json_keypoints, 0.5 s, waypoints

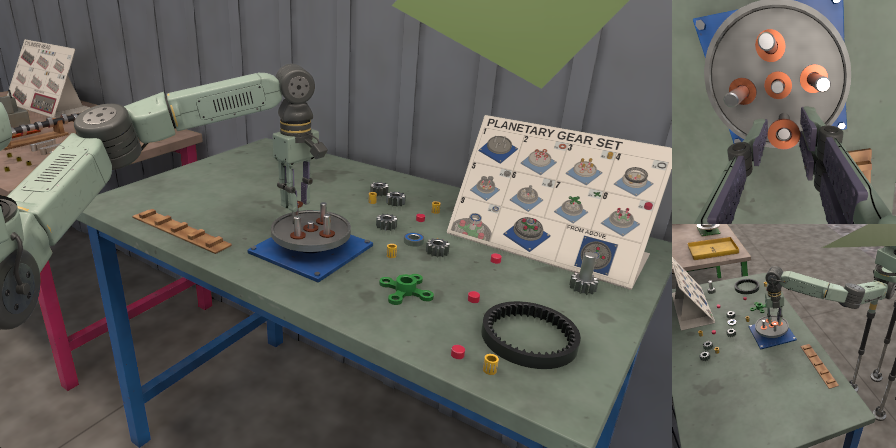R 831 -127 115, 0 0 -100, -94 33 0, 32. Base. Camera -124 -720 600, 80 42 -44, 47 -88 1
{"arm": {"points": [830.9, -126.7, 235.2, 855.6, -135.1, 115.2, 806.2, -117.9, 115.2]}, "base": [0.0, 0.0, 0.000]}

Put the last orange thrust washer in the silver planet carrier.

{"arm": {"points": [830.9, -126.7, 222.5, 852.3, -134.1, 102.5, 809.6, -119.2, 102.5]}}
